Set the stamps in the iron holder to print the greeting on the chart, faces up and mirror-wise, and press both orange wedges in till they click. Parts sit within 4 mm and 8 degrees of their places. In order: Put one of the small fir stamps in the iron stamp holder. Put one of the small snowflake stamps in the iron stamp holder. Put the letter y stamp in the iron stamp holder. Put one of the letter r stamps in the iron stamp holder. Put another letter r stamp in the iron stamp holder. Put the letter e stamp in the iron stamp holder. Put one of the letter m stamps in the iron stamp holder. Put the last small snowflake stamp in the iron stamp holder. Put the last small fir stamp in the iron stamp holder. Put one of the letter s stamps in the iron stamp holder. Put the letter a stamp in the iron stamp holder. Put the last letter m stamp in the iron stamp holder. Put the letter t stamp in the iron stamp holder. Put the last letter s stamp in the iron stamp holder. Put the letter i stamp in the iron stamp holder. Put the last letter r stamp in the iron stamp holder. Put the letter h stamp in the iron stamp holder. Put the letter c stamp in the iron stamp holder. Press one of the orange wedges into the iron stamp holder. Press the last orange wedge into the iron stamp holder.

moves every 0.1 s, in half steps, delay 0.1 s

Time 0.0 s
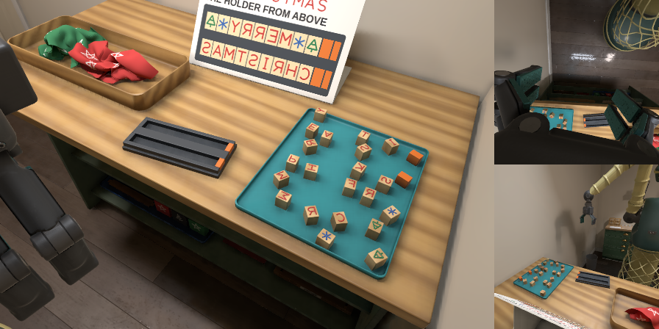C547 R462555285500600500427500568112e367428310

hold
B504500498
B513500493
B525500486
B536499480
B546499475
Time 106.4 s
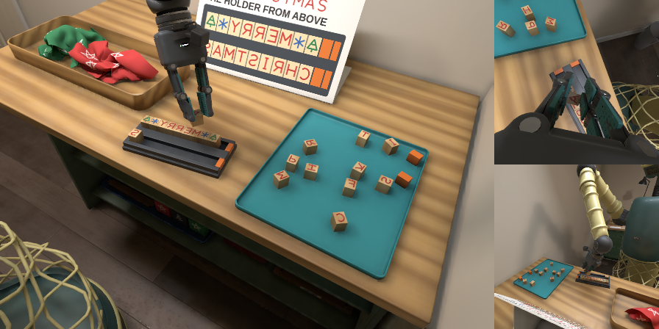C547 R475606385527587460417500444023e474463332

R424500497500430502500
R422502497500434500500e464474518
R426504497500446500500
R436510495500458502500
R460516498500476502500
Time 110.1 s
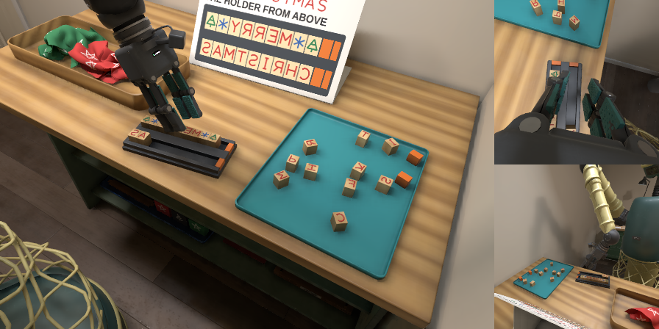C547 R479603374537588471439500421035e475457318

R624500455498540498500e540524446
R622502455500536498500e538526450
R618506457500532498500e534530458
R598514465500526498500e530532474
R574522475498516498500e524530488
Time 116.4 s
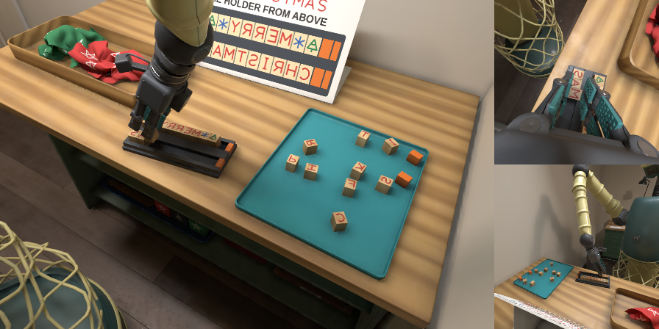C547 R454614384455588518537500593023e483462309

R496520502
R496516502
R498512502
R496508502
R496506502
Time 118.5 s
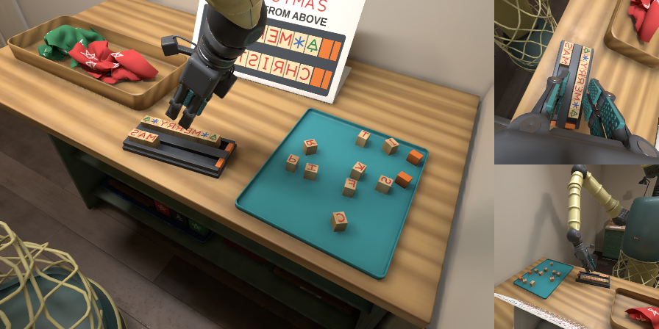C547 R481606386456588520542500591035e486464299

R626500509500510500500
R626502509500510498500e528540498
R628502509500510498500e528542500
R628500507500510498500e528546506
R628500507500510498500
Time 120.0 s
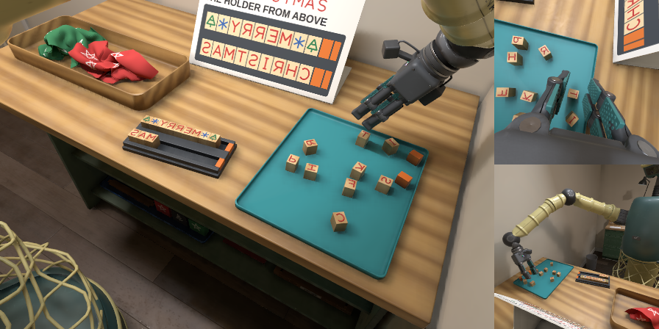C547 R566610390461588528559501581035e504502309

hold
hold
hold
R500510502
R500522500
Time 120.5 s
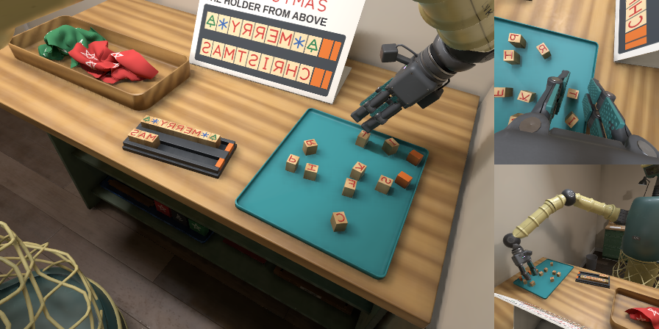C547 R566611390461588528559500581035e505503309

R500532500
R500532500
R498528502
R498520502
R500512500
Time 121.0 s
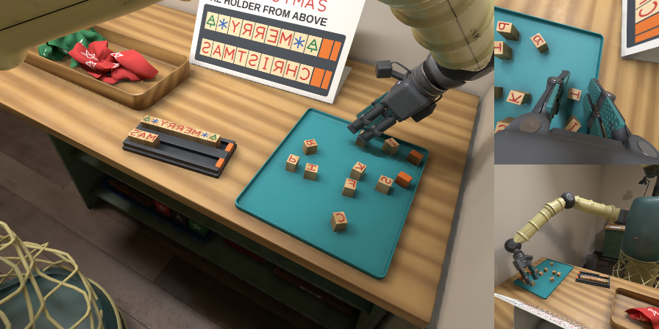C547 R566619390461588528559501581035e506508311

R500506500500500500483
R500504500
hold
R498502500
hold
R498502500500500500494
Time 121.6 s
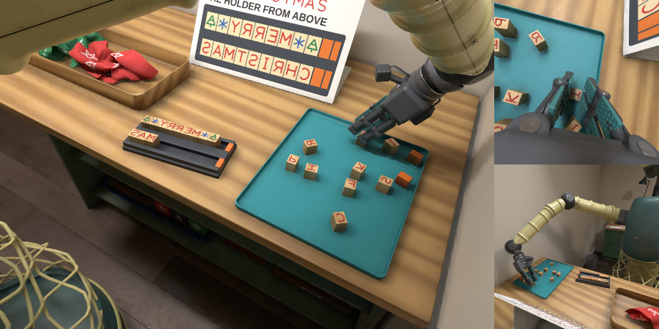C547 R566620390461588528559500581023e506508311

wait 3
R498486500
R498468500
R490450500
R476444500500498498500
R442454497500496500500e482436470
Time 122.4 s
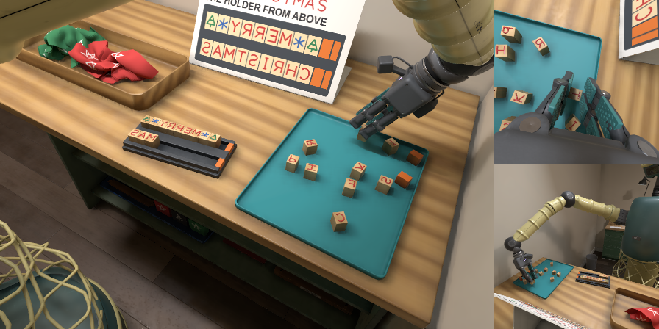C547 R564613390461588528559500581023e504500309

R408466493500494502500e478428462
R386478491500492500500e472424464
R376486491500492500500
R370492491500490502500
R370496489500488502500
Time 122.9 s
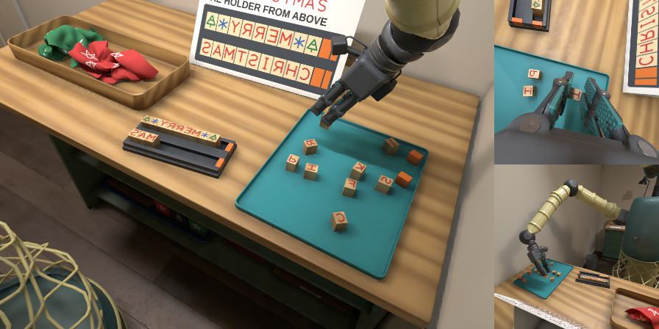C547 R537606388460588526554499584023e497480300

R370498489498488502500e474450484
R370498491498490502500
R370498491500490502500
R368500491500488502500
R370500491500488502500
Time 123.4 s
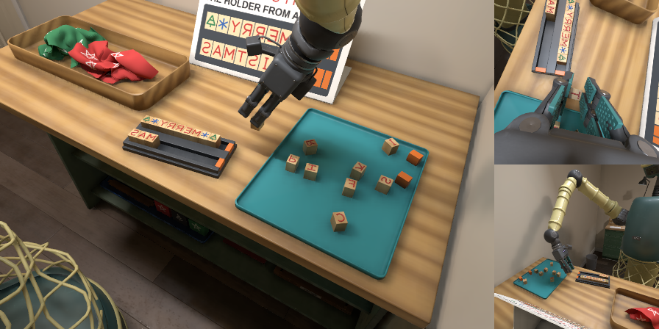C547 R501606385458588522545499589023e489467297

R372500489500490502500e474468506
R374500491500492502500e476470508
R380500491500492500500e478474514
R400504493e482482516
R424510495498496502500e490494518
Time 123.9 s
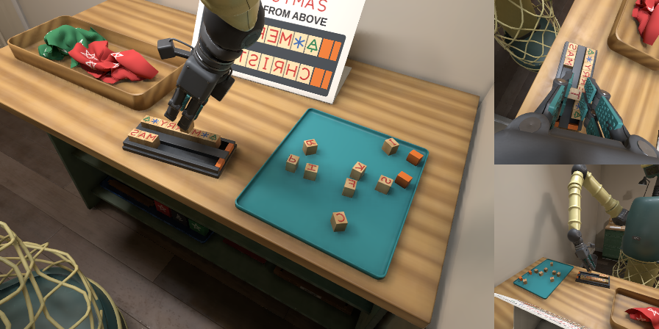C547 R467606383456588518537499593023e482459301

R456516496e500504516
R482520498
R494516500
R498510502
hold
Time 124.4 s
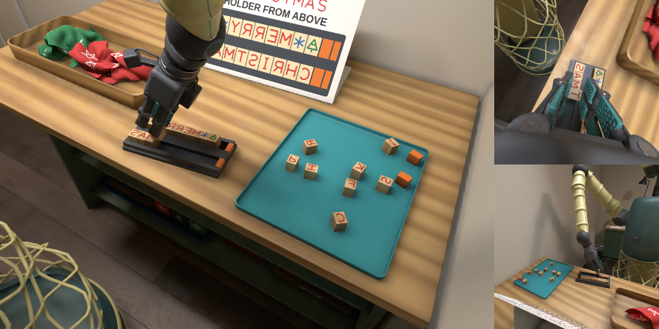C547 R458610382455588517536501593023e482461304

hold
R500500500
hold
R500502500
R500510500
R500520500
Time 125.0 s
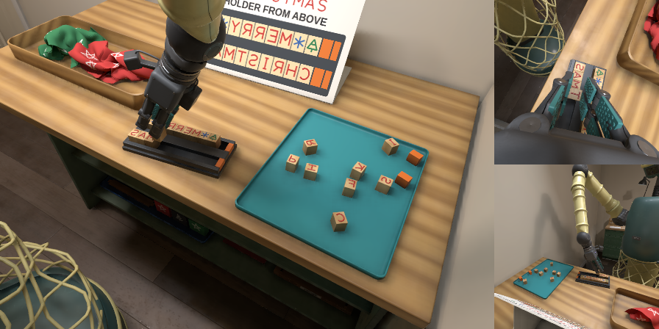C547 R458612382455588517536501593023e483461305

R500524500
R500522500
R496520500
R496516502
R496512502
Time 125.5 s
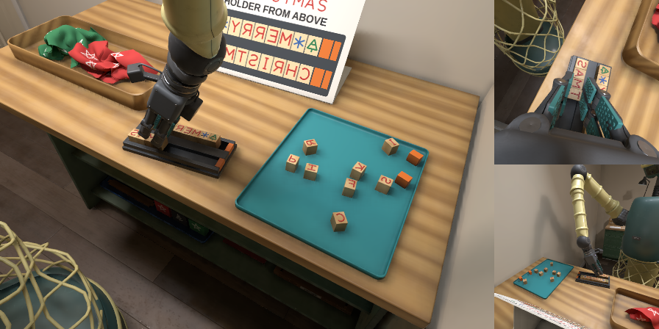C547 R458618382455588517536501593023e485465308

R498508502
R498506502502500500500
R498504502
hold
hold
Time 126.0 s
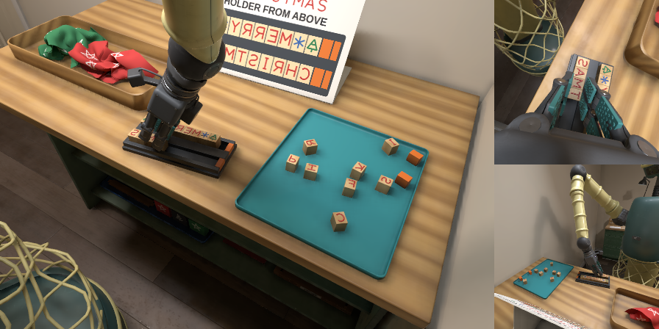C547 R458619382455588517536500593023e486466308

hold
R498500502500500500512
R498496502
R498484500
R502470498
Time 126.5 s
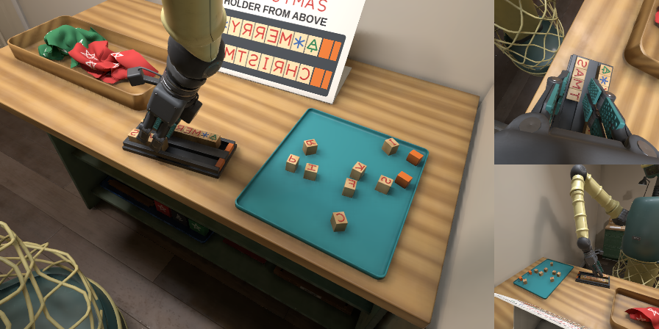C547 R458617382455588517536500593035e485465308

R520462494500494498500
R546460488500486496500
R578468481498476492500e494486476
R606478473496468488500e498494484
R618490469496460486500
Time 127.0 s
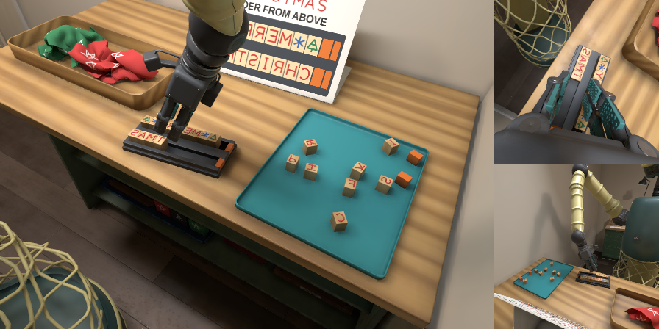C547 R474608378458591509520499598035e483460302

R622496467498454484500
R626500467498450482500
R626502467500448480500
R626502467504446478500e516518488
R626502467506444478500e518520478
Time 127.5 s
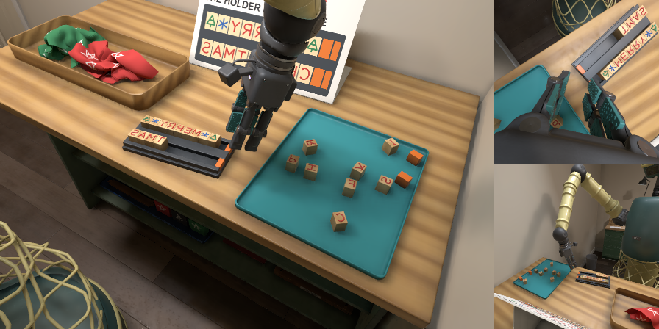C547 R509608369474596494473499596035e486464299

R626502467506444480500e520524474
R626502469508446480500e524528466
R626500471510448482500e526532456
R626500469510452484500e528538452
R622502469510458486500
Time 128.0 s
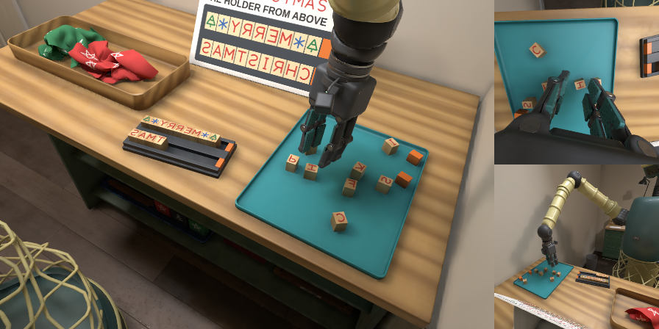C547 R543608360493600494430499571035e494473288

R616504471510464488500
R596510477508472492500
R572512483506482494500
R542518490504490496500
R518520498
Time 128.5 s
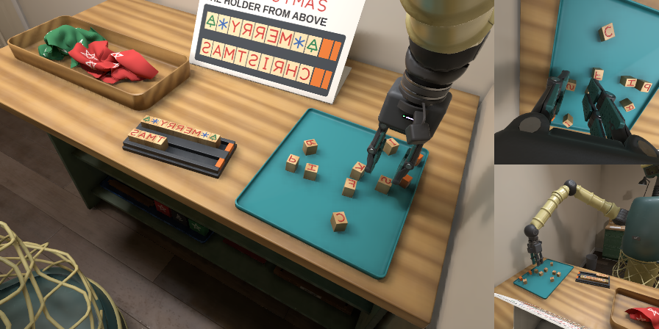C547 R566611354499600500416499554035e500485281

R504514502
R500508502
R498504500
hold
hold
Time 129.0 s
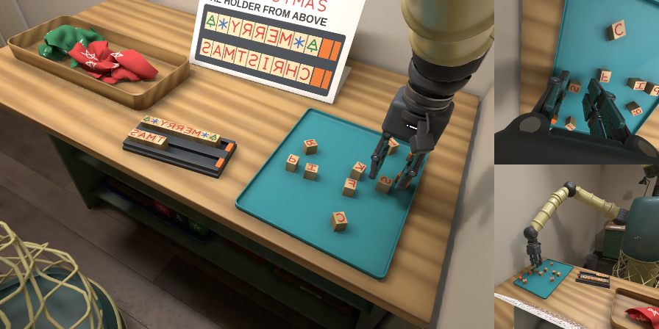C547 R567613354500600500416500554035e501486281

R498510500500498500500e504510498
R498522500e506514500
R498530498e508516504
R500532500e508516506
R498528502e508516506
